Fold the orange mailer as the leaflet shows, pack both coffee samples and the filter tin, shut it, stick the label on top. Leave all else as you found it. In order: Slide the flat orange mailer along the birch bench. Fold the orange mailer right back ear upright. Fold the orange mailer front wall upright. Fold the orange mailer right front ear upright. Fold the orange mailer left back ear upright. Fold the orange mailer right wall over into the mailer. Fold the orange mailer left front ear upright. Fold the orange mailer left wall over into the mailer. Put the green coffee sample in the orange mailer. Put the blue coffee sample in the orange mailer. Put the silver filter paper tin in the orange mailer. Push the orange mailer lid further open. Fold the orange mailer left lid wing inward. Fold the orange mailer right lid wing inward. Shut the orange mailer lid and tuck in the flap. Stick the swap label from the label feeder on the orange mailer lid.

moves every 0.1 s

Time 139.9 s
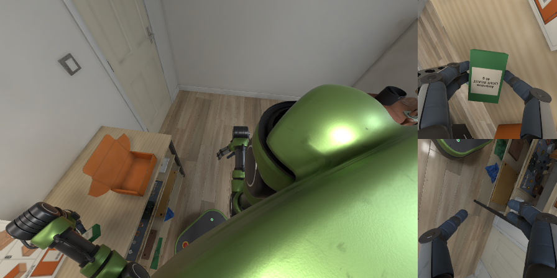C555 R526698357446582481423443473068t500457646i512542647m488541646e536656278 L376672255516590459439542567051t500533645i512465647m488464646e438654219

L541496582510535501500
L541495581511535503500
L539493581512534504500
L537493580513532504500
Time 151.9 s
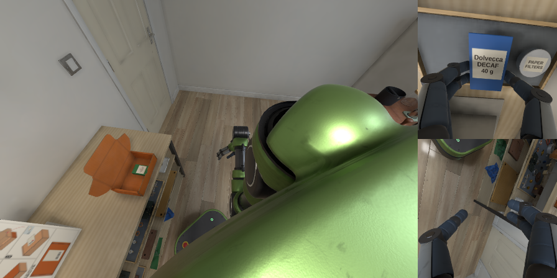C555 R526698357446582481423443473068t500457646i512542647m488541646e536656278 L295684136500600500401500517051t500534645i512466647m488466646e387620175

L524465506503502492500
L536467509505502489500
L543470511507501487500
L549472516509501487500
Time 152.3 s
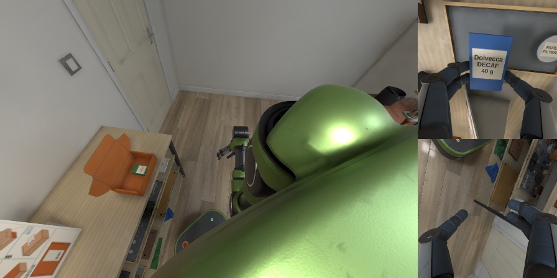C555 R526698357446582481423443473068t500457646i512542647m488541646e536656278 L307673139513599506403512519051t500534645i512466647m488466646e391625176

L550473520511501488500
L550476528513502490500
L548479535515502492500
L544483544517504495500
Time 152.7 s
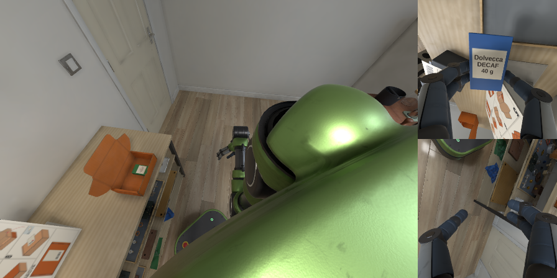C555 R526698357446582481423443473068t500457646i512542647m488541646e536656278 L324665150524595520405519523051t500534645i512466647m488466646e397631178

L539487552518506497500
L535491561518509499500
L531494568518510500500
L528499573517511500500
